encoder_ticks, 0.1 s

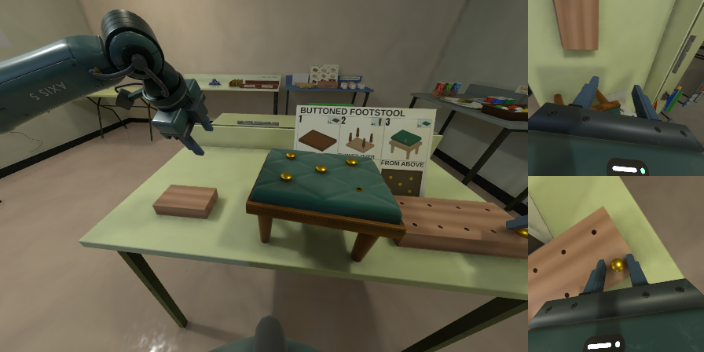R joints 113 104 -105 106 -109 71 28, 395 -593 874, 48 -23 -85, -42 -91 1, 37. L joints 109 45 -80 106 -96 88 -40, 513 159 1033, 53 -11 -84, 82 -18 54, 59. Torso joints 256. Base. Camera 118 2 1201, 82 2 -57, 3 -100 0
3338,3236,858,3252,813,2853,2364,37,3286,2558,1138,3259,957,3045,1595,59,256,0,0,2048

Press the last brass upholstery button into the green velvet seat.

3335,3236,856,3251,812,2848,2366,37,3286,2558,1138,3259,957,3045,1595,59,256,0,0,2048
